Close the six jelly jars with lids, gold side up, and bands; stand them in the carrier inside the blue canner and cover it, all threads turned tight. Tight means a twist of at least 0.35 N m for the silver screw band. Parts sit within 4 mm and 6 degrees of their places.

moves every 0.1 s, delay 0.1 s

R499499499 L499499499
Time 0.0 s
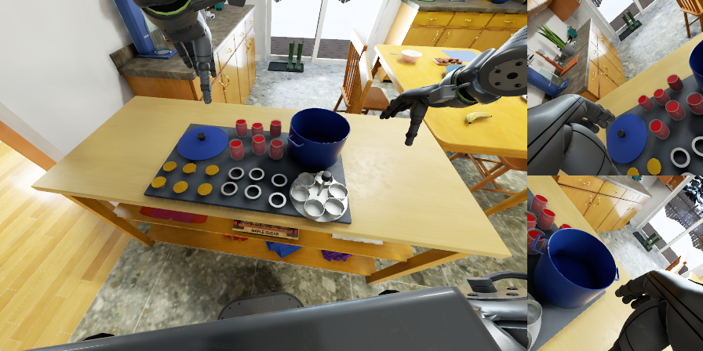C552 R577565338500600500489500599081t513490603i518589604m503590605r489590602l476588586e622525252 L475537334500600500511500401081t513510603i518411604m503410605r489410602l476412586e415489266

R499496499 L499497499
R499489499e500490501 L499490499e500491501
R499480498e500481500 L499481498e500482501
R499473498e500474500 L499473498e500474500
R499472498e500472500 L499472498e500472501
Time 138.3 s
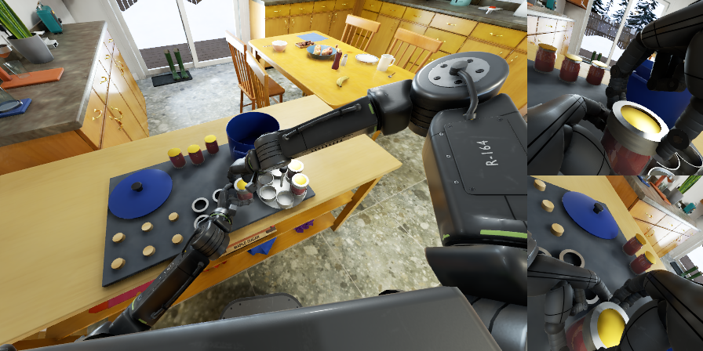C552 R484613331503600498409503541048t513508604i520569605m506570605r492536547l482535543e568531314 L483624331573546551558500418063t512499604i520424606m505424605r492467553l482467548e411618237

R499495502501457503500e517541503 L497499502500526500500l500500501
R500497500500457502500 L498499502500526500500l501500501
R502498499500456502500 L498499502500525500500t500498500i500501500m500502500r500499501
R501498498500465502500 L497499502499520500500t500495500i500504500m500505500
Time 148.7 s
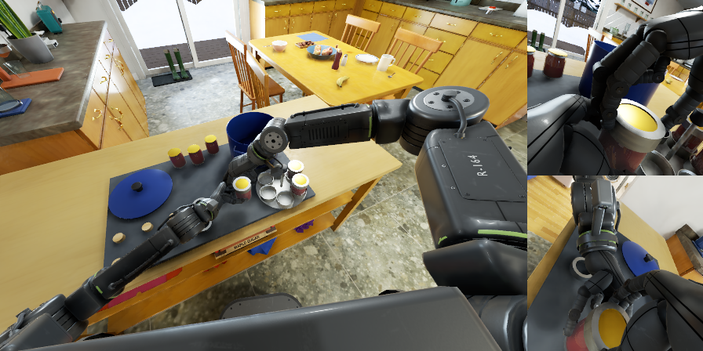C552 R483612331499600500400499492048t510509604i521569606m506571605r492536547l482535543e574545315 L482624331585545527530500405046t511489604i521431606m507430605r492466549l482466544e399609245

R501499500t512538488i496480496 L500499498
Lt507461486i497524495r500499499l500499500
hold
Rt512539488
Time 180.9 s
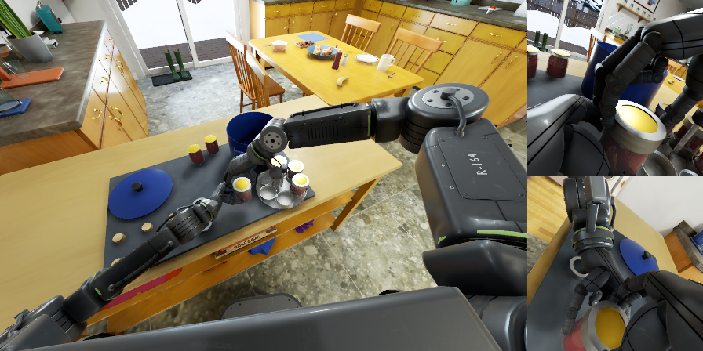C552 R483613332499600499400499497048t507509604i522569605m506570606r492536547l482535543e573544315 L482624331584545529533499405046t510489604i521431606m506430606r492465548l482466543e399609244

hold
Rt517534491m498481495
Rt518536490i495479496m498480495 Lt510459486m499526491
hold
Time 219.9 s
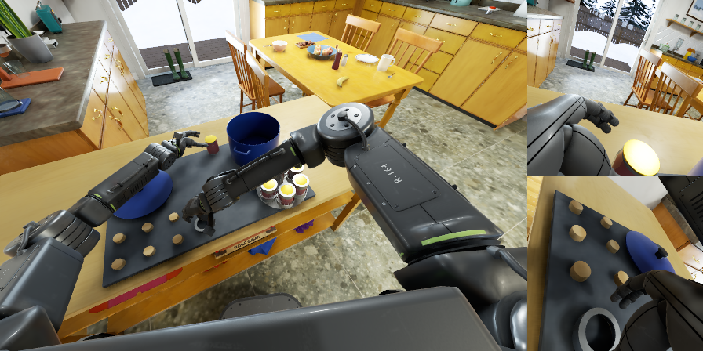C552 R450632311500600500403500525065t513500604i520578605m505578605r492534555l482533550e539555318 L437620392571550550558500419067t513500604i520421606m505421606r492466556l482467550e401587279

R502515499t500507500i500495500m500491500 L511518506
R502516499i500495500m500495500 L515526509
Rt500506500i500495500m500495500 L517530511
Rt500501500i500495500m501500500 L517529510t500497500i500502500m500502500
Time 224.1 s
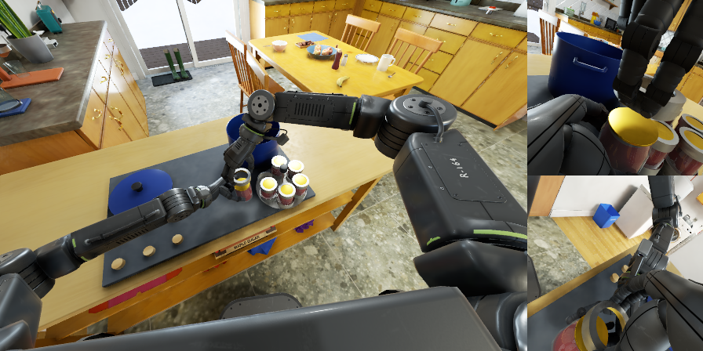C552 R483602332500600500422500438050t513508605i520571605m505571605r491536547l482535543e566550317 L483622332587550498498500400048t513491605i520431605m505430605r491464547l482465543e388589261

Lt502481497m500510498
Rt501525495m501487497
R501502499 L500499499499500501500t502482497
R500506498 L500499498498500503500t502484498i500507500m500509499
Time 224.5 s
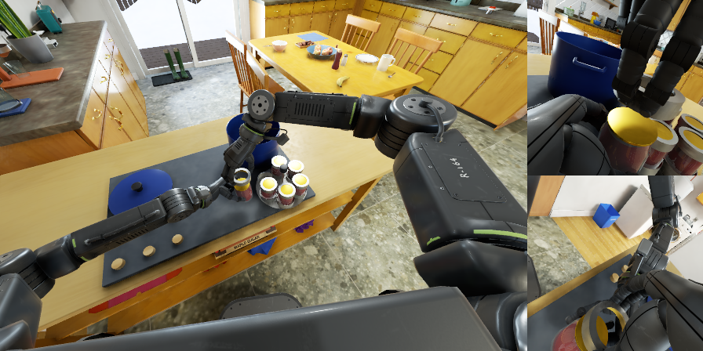C552 R483602332500600500422500438050t513509605i520571605m505571605r491536547l482535543e566550317 L483622332587550498498500400047t513490604i520431605m505430605r491464547l482465543e388589261

R500512498 L499499498498500504500t501485498
R500517497 L500498498498500504500i500506500m500508499
R500518497t501522496i499489499 Lt501486498
R500517498t501521497m500488498 L500499498499500502500
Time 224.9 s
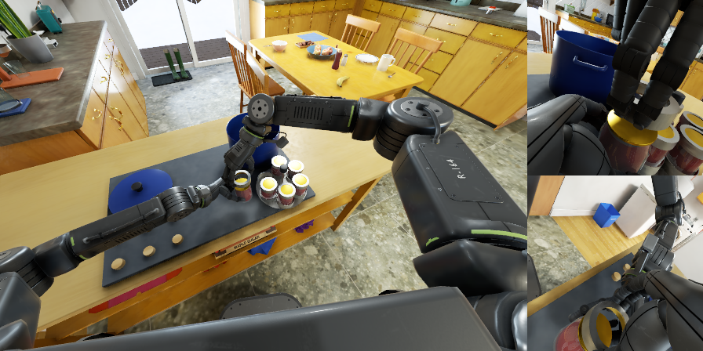C552 R483606331500600500422500438050t512509604i520571605m505572605r491536547l482535543e566552317 L482622331585553497498498400047t513490604i520430606m505430606r491464547l482465543e387588262

R500514498t501520497i499490499m500489498
R501511499501503500500t501525496i498488499m500487497 L501499498500499501500
R501506499501517500500t503538489i498481497m499480495r500500501e511495498 L502499497500491500500
R501503499500534500500t504545484i498477496m499476493e520487496 L503499496500481500500
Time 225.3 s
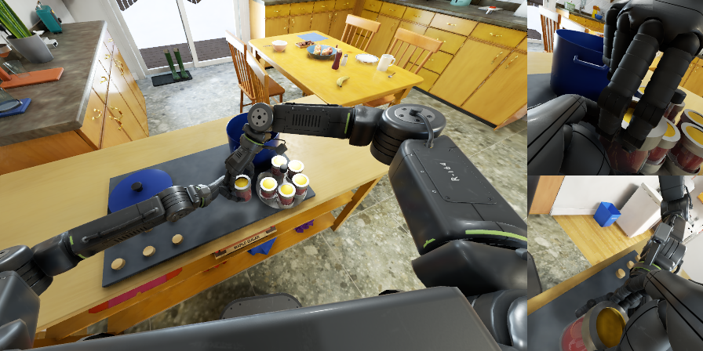C552 R483610331500600500421500439050t512508604i520570605m505571605r491536547l482535543e566554317 L482622331584554497499497400048t513490604i520430606m505430606r491464547l482465543e388589261

R501501499500550500500t505547482i498475495m499474492 L503499496500471500500
R501500498500559500500r500500499e521457493 L501498496501465500500
R500500498501560501500 L500497496501463500500t502486499i499508500m500510498
R500499498500556502500e492437494 L500497497501465499500t503484498i499509499m500511497
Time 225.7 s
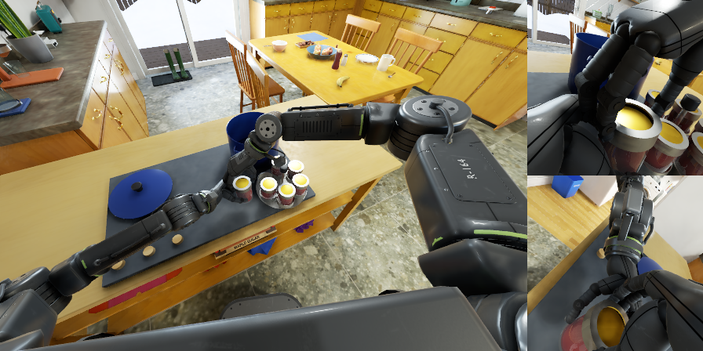C552 R483611332502600501401502484048t512509604i521570605m504571605r491536547l482535543e572543315 L483623331581555519525497403047t512489604i520430606m505429606r491464547l482465543e396605251

R500499497499551502500t505544484i496477496m500476493 L500497497501468499500t503483498i499510499m500512497
R500499497499548502500t504540487i497479497m501478494 L501497497501469499500t503479497i499512499m501513497
R500500497500555502500t504537489i497480497m501480495 L502498497501466500500t503480497e556535483
R500500499501566502500t503536490i498481497e488521507 L503499497501460500500t503480497i500509499m501510498e577538478
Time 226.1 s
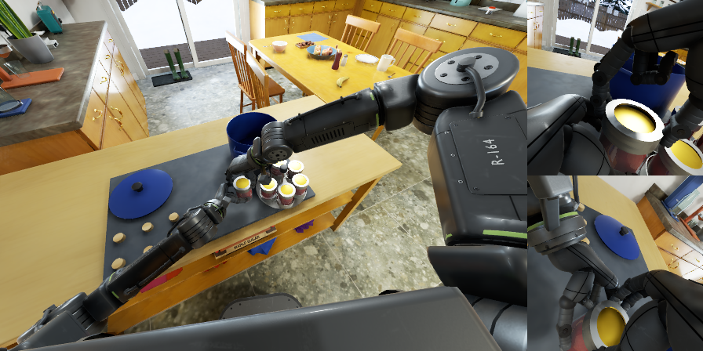C552 R483612331502600500407502538049t512509604i521570605m505571605r491536547l482535543e570533314 L483623331571554545556497417047t512491605i519431606m505431605r491464547l482465543e411617244

R499499501502571502500t504535490i497481497m500480495 L504500497501458500500t504482497i500506499m500508498e591536472
R499498501502569502500 L503502497500460500500t504483498i500504500m500507499e598528468
R499498500502552502500 L502502496500470500500t504485499m500506499
Rt505537490i497480497m500479495 Lt503486499i499504500m500506499
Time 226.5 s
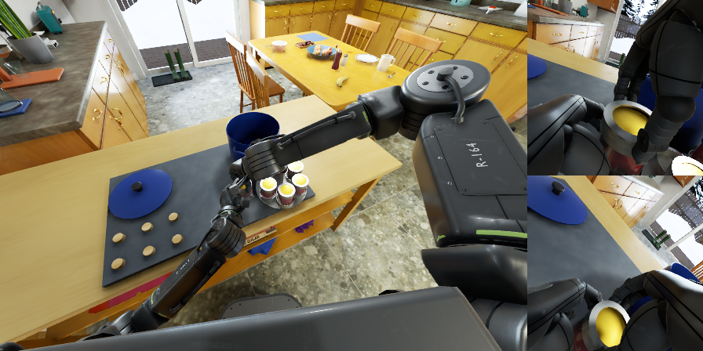C552 R483612331500600499453501588049t512509604i521570605m505571605r491536547l482535543e563539317 L483623332547554570584497446048t513491604i520431606m505431605r491464547l482465543e437626235

R499499499501515500500t505539488i497479496m500478494
Lt502485498
Lt501483498i499506499m500507498
L500500499m500508498
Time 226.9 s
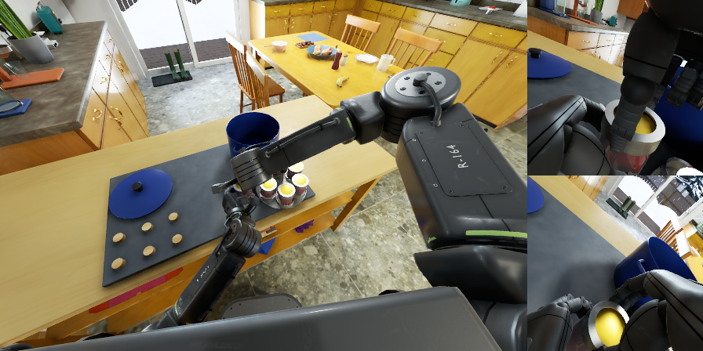C552 R483612331500600500471500596049t513509604i521570605m505571605r491536547l482535543e560540318 L483623331539554575590497456048t514491605i520431606m505431606r491464547l482465543e442627234

L500501499t501485498
R501498499500499500500 Lt501494500i500503500m500503500
R500498499500497500500 L500501499500501500500t500501500i500499500m500500501
R500498499500487501500 L498501498504508499500t500501500m500499500
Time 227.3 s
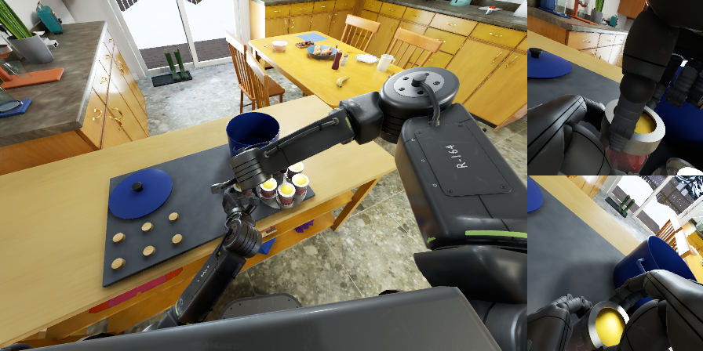C552 R483612331500600500471500596049t513509604i521570605m505571605r491536547l482535543e560540318 L483624331539554575590497456049t514492605i520431605m505430605r491464547l482465543e441627234

R500497499500474501500 L497501497509516497500t500502500i500498500m500498500
R501498499500459501500e529491493 L495501497510526497500t500502500i500497501m500497500
R501498499499448500500 L496500499508532497500t500505500i500495500m500495500
R501499498499441500500 L496499500504535498500t499505500m500495500r500500501l501502502
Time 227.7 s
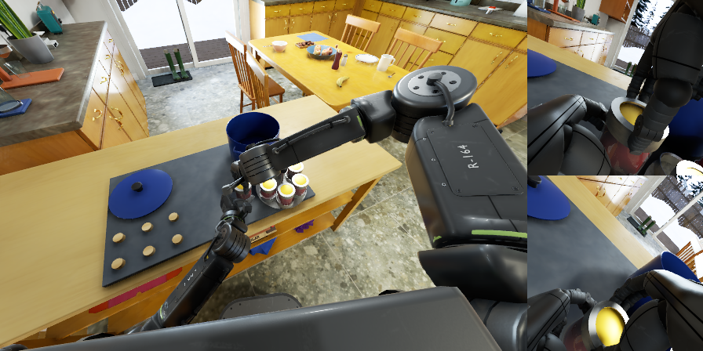C552 R483612331500600499440501580049t514509605i520570605m504571605r491536547l482535543e567538316 L482624331555547569578500438055t514494605i520427606m505427606r491464547l482465543e428625232

R501498499499439500500 L496499501501536499500i500497500r500502505l500501504
R500498500500442502500t502539488i498479497 L496499502500534500500i500498500r500501504e432465526
R499496502501448503500e503497499 L497498502500531500500r500502504l500501503e439462528
R497495503501453503500e512530503 L497498502500529500500r500501504l500500503
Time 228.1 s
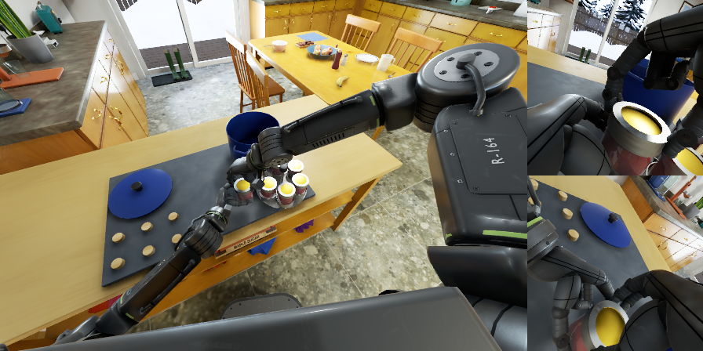C552 R484612331502600498404503530049t514509605i521570605m504571605r491536547l482535543e569531314 L483624331576546545551500414062t513498605i520424606m505423605r492466551l482467546e408616239

R499496502501455503500e514551505 L497499502500527500500r500501504
R500497500500454502500 L498499502500527500500t499499500m500501500l500500503
R501498498500462502500 L498499502500521500500t500495500i500504500m500505500
R501498498500474502500 L497499501500514500500
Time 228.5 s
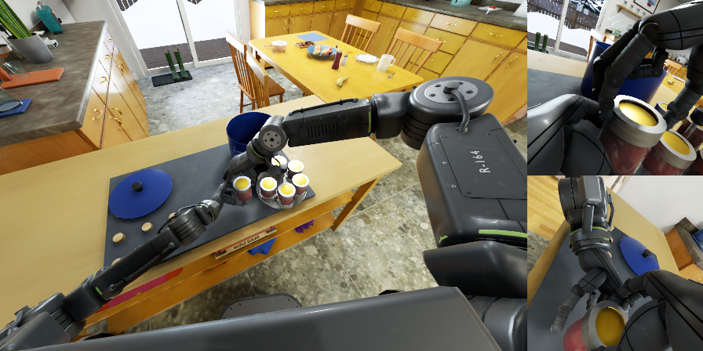C552 R483612331501600499401501484049t513509604i521570605m504571605r491536547l482535543e572545315 L483624331586546523525500403061t513497605i520424606m505424606r492467555l482467550e395605248

L497499500i500504500m500505500
Rt501540487i497479496m501479494 Lt500496500i500504500m500505500
R501499498500508500500 L501499498500496500500t500496500i500504500
R501499499500523500500 L502499497500487500500t500499500i500500499m500501500
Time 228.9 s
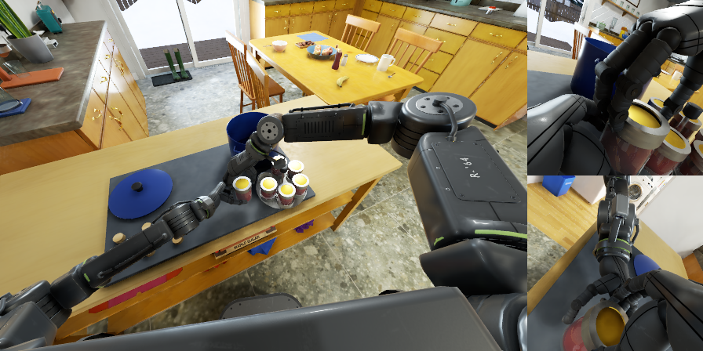C552 R483611331500600499403500474049t512509604i521570605m505571605r491536547l482535543e572548316 L482624331587546518520500402051t513493605i520429606m505430606r492467555l482467550e393602250

R500499499500536500500e501466497 L503499496500480500500t500485499i500506500m500507499r500500499l501500499
R501499499500544500500t504539488 L502499495500474500500t502468493i499515498m500516496r500500498l501500498
R501499497500547500500e491456496 L501499495500471500500t504458486i498522497m499522493
R501499497500550500500 L501499495500469500500t503465489i498520497m499520494r500500497l501500498
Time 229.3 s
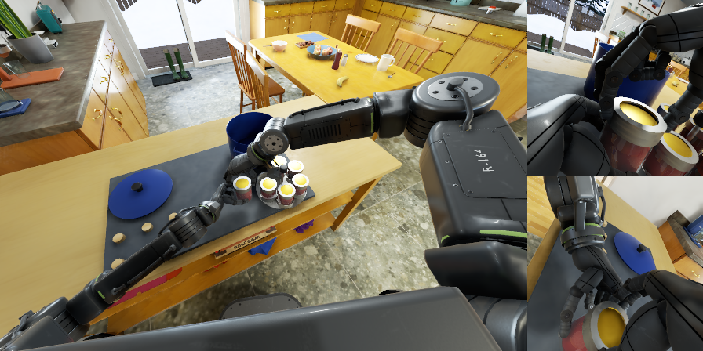C552 R483612332501600500401501515049t511509604i521570605m506571605r491536547l482535543e572537315 L482624331581546537541500409047t513489605i520429605m505430606r492467554l482467549e403613241

R500499497500552501500 L501499496500468500500t503469491i499519497m499519495l501500498e560536471
R499498499500557502500t505538489i497480497 L502499497500466500500t502476495i499514499m500514497r500500498e567532473
R499498500501562502500 L502499497500464500500t503481497i500509499m500510498r500500498l500500498
R499498501502562502500t506539488 L503499496500464500500t503485499i499505500m500507499r500500498l500500498
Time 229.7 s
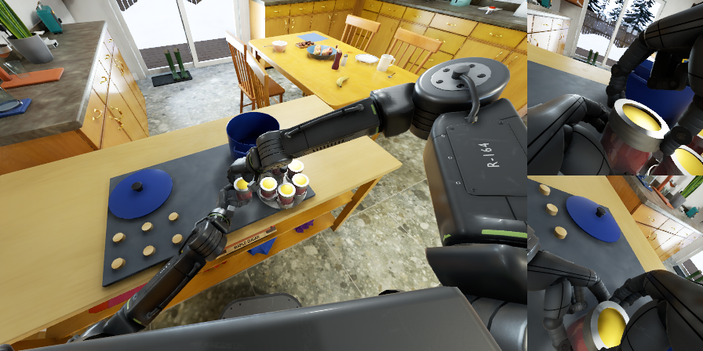C552 R483612331501600498424502565049t511509604i520570605m506571605r491536547l482535543e570538315 L482624331564546562570500428047t511491604i520432605m505432605r492467551l483467546e422623233

R499498500502558501500e469512508 L503499496500466500500t503489499i500503500m500505499e569515486
R500498500502544501500t506540487i498479496m499478494e471504506 L503499496500474499500t502494500i500501500m500502500
Lt500499500i500501500m500501500r500500501l500500501
R500498500501504500500t505541487i497478496m499478494 L500499498500498499500t500501500i499500500m499500500
